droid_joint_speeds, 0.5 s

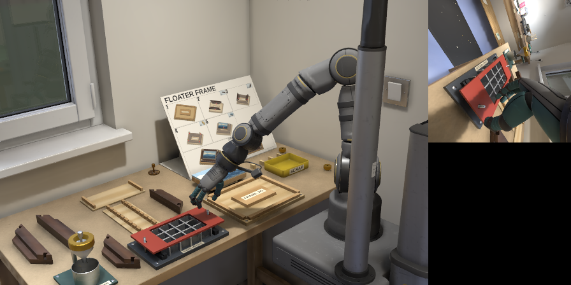R joints 53 14 85 133 30 11 -95, 378 232 87, 39 -7 -92, 6 100 -4, 41, tips 13 13 104, 18 65 105, 4 67 105. Torso joints 523. Base. Camera -613 993 749, 73 -58 -36, -64 -77 -4

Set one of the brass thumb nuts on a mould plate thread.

[1.76, 0.19, 1.20, 0.26, -0.55, 0.10, 0.79, 0.60, 0.000, 0.013, -0.002, 0.000, -0.012, -0.002, 0.000, -0.001, 0.000, 0.000, 0.000, 0.000, 0.000]
